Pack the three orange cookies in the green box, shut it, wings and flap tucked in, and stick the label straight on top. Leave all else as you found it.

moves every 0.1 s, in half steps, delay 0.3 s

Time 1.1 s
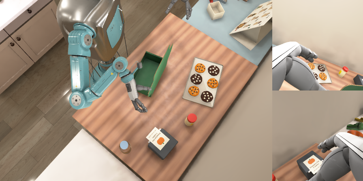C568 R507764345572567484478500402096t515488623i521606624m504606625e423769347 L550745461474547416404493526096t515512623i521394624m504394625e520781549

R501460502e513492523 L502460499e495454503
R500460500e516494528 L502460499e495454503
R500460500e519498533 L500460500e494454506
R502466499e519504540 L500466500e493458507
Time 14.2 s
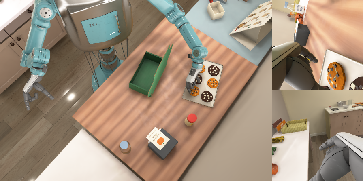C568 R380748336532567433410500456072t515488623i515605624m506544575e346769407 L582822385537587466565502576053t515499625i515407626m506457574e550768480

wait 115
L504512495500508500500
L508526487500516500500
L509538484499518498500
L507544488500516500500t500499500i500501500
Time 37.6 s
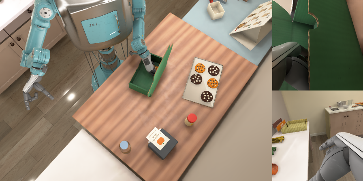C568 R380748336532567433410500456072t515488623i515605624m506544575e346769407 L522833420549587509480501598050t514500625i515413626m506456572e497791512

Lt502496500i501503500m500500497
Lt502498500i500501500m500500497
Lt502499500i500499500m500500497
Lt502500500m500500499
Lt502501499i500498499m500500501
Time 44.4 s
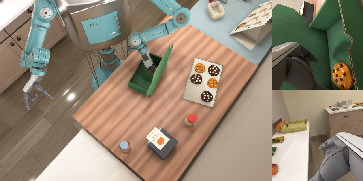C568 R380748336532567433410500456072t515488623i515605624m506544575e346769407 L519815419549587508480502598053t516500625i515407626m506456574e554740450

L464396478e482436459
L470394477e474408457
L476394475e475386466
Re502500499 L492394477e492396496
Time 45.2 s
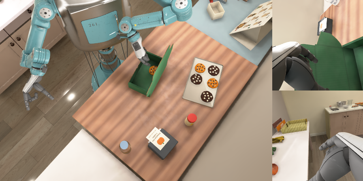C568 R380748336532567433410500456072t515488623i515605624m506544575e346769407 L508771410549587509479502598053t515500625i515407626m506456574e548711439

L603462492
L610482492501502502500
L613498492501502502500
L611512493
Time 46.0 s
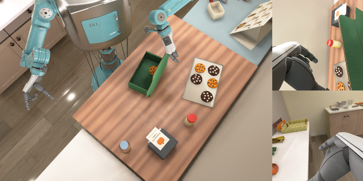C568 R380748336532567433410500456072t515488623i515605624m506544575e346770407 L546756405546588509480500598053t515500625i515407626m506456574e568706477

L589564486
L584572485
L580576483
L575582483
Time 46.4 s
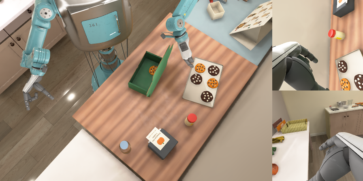C568 R380748336532567433410500456072t515488623i515605624m506544575e347770406 L567767403546588509481500598053t515500625i515407626m506456574e570712488

L571584484499498498500e499516477
L567588484
L565588486499500498500
L562592488499500498500
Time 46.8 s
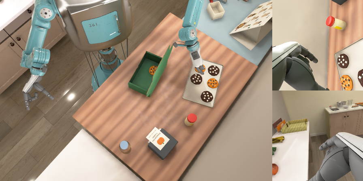C568 R380748336532567433410500456072t515488623i515605624m506544575e347770406 L584783399546588510480499598053t515500625i515407626m506456574e570717488

L560592489498500497500
L555592489
L551590490498500497500
L542576491
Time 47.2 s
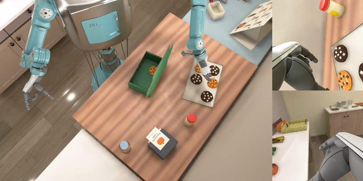C568 R380748336532567433410500456072t515488623i515605624m506544575e346770406 L598802397547587510480500598053t515500625i515407626m506456574e569722481

L530558494
L517534496
L505514497
hold
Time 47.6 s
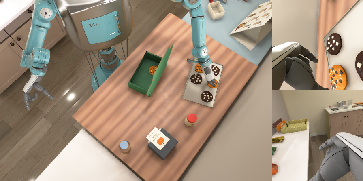C568 R380748336532567433410500456072t515488623i515605624m506544575e346770406 L609818396549587510480501598053t515500625i515407626m506456574e566732472

hold
hold
hold
hold
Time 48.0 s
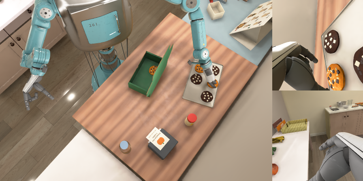C568 R380748336532567433410500456072t515488623i515605624m506544575e346770406 L610821395549587509480501598053t515500625i515407626m506456574e565735469

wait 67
Le499516513
Le498526518
Le497528521
Le497528517
L500502500e495528518
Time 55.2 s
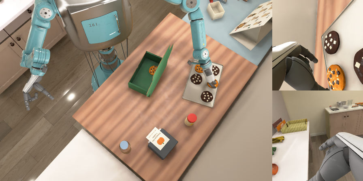C568 R380748336532567433410500456072t515488623i515605624m506544575e346770406 L610821395549587509480501598053t515500625i515407626m506456574e565736470

Le494528516
Le493528514
Le490530514
Le489530512
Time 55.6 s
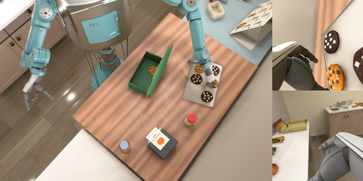C568 R380748336532567433410500456072t515488623i515605624m506544575e346769407 L610822395549587509480501598053t515500625i515407626m506456574e564742474

Le488532511
Le487532509
Le485532510
Le483534507
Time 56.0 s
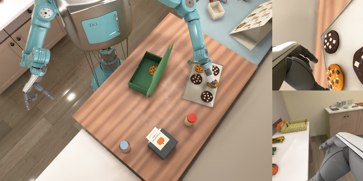C568 R380748336532567433410500456072t515488623i515605624m506544575e346769407 L610822395549587509480501598053t515500625i515407626m506456574e562748477

Le480536506
Le478536503
Le477536501
L502498499499500498500e473536499
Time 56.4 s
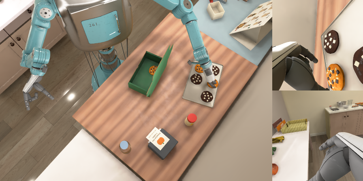C568 R380748336532567433410500456072t515488623i515605624m506544575e346770407 L610822395549587509480501598053t515500625i515407626m506456574e559755478

L500500500e471536496
L500500500e468534492
Le473528492
hold
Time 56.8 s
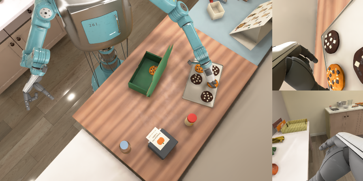C568 R380748336532567433410500456072t515488623i515605624m506544575e346770406 L610821395549587509480502598053t515500625i515407626m506456574e554763479

hold
hold
L500500500
hold
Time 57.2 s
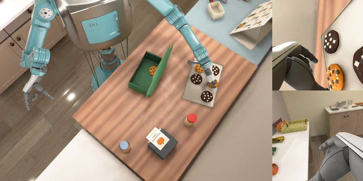C568 R380748336532567433410500456072t515488623i515605624m506544575e346769407 L610822395549586509480502598053t515500625i515407626m506456574e549768477

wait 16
L509512499
L517526501500502500500
L519540499500504500500
L517546501500504500500t500498500i500502500
L512542499t500496500i500504500
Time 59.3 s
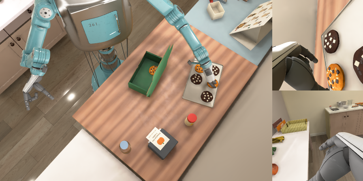C568 R380748336532567433410500456072t515488623i515605624m506544575e346769407 L610822395550586509480502598053t515500625i515407626m506456574e549768477

L504534499t500496500i500504500
L500520500t500496500i500504500
Lt501496500i500504500
Lt502495500i500504500
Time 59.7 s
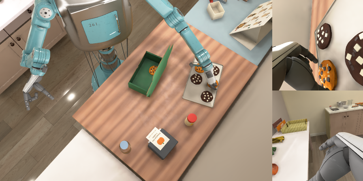C568 R380748336532567433410500456072t515488623i515605624m506544575e346769407 L614830395549587508482502598052t515499625i515408626m506456574e548767471

Li500505500
Lt502495500i500505500
Lt502494500i500505500
L499502503t502496501i500502500
L501496502t503492501i501506500m500500498
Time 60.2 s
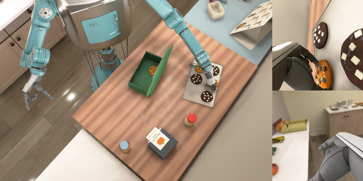C568 R380748336532567433410500456072t515488623i515605624m506544575e346769407 L614833395550586508482502598046t513496624i515415625m506456574e548767469

L501484502t503488501i501510500m500500497
L500470500t502489500i501511500m500500497
L500456500t500490500m500500497
L500452500m500500497
L500466500t499490500m500500497
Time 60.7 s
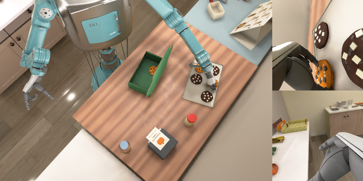C568 R380748336532567433410500456072t515488623i515605624m506544575e346769407 L615832395550587508482501598044t515494625i515415625m506456573e548767471

L500486500m500500497
hold
Lm500500497
hold
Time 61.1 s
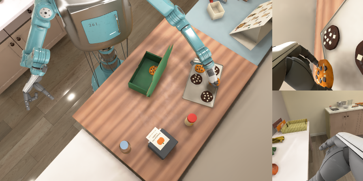C568 R380748336532567433410500456072t515488623i515605624m506544575e346769407 L614823395550586507482502598043t515494625i515416626m506456569e550766475

Lm500500497
hold
hold
Lm500499499
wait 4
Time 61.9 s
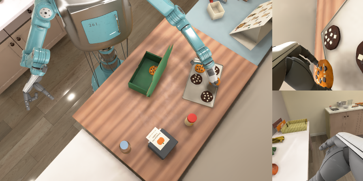C568 R380748336532567433410500456072t515488623i515605624m506544575e346769407 L614823395550587508482502598044t514494625i515416626m506455563e550766475

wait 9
Lt499490499
hold
hold
hold
hold
hold
hold
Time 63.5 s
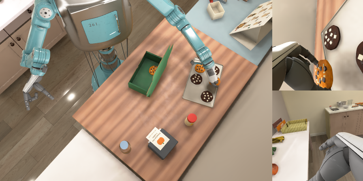C568 R380748336532567433410500456072t515488623i515605624m506544575e346769407 L614823395550587508482502598044t513494624i515416626m506455563e550766475

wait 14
Lt502490500
hold
hold
hold
hold
hold
L493486507501500502500
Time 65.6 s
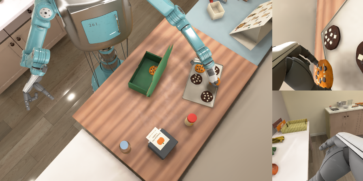C568 R380748336532567433410500456072t515488623i515605624m506544575e346769407 L614823395550587508482502598044t514494624i515416626m506455563e550766475

L484472520501502504500
L468466546499502510500t499489500
L453466567500504514500
L446470584501508516500
L445476594504514517500
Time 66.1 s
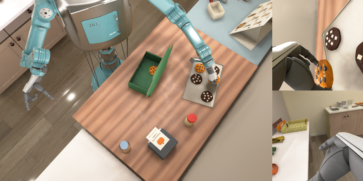C568 R380748336532567433410500456072t515488623i515605624m506544575e346769407 L612819398548588507483501598044t514494624i515416626m506455563e551766478

L449480604503520515500e518448620
L456480607503526515500e516428617
L463480604503532512500e507428604
L471480597504536509500e491444588
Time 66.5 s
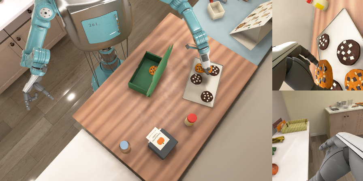C568 R380748336532567433410500456072t515488623i515605624m506544575e346769407 L601814416539592505490499600044t513494624i515416626m506455563e555762501

L475482589502538506500e480464574
L477480580502538503500e473480564
L471482572501538502500e468494553
L464484565501540502500
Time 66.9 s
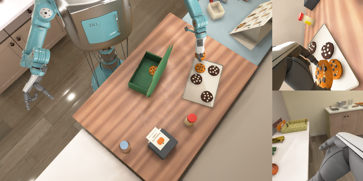C568 R380748336532567433410500456072t515488623i515605624m506544575e346770407 L593810437532595499514497599044t513494624i515416626m506455563e556749523

L453488556501540502500t502490500
L441490549502538503500
L423490539502538503500e462514533
L406492529501538502500e457522529
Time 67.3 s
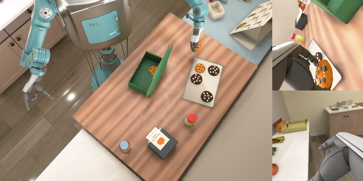C568 R380748336532567433410500456072t515488623i515605624m506544575e346769407 L585806450529595490541497591044t513494624i515416626m506455563e549747535

L396494517501536502500e455530523
L391496506501532502500e460530515
L389498492501528502500e471520510
L390500482501526502500
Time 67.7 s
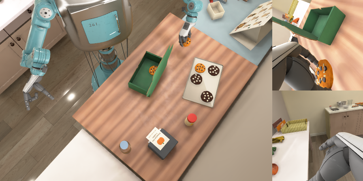C568 R380748336532567433410500456072t515488623i515605624m506544575e346769407 L568804457525595483565497576044t514494624i515416626m506455563e541750542

L390502472498522501500
L395504462498518501500
L402504447496514501500t499489500
L409506436494512499500
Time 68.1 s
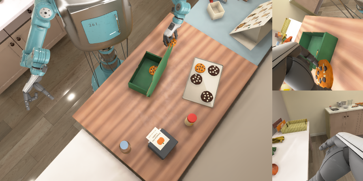C568 R380748336532567433410500456072t515488623i515605624m506544575e346769407 L545804455521596480579496562044t514494624i515416626m506455563e535754545

L419508422492508498500e537536432
L431510411492502498500e525554418
L447514403489498498500e500572411
L458518398488494496500e478580409
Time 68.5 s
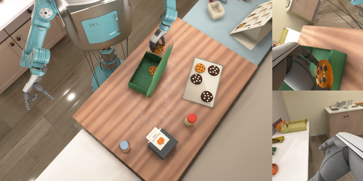C568 R380748336532567433410500456072t515488623i515605624m506544575e346769407 L524805444519595475584497554044t513494624i515416626m506455563e538758538

L469526393486492497500e462578410
L476532391486490497500
L483544396487488494500
L491558403488488493500t502490500
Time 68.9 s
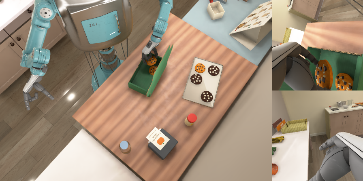C568 R380748336532567433410500456072t515488623i515605624m506544575e346769407 L514809423523592468583499556044t513494624i515416626m506455563e540771520

L498574422489490495500
L500580442493492497500
L501570466494494499500
L502554482t500492500i501508499e474512491
